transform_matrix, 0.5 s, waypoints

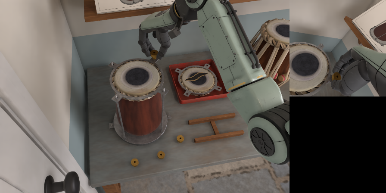R 601 326 292, 0 0 -100, 60 80 1, 18, tips 19 38 148, 31 74 149, 8 75 150, -14 52 67. Base. Camera 32 329 795, 61 4 -79, 2 -100 -3
matrix: -0.802 0.598 0.002 0.601 0.598 0.802 0.005 0.326 0.001 0.005 -1.000 0.292; gripper: 0.018; thumb: 0.019 0.038 0.148; index: 0.031 0.074 0.149; middle: 0.008 0.075 0.150; ring: -0.014 0.052 0.067
base: 0.000 0.000 0.000

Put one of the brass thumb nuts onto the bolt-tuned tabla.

matrix: -0.800 0.600 0.002 0.601 0.600 0.800 0.004 0.326 0.000 0.004 -1.000 0.291; gripper: 0.020; thumb: 0.019 0.036 0.148; index: 0.031 0.075 0.149; middle: 0.008 0.076 0.150
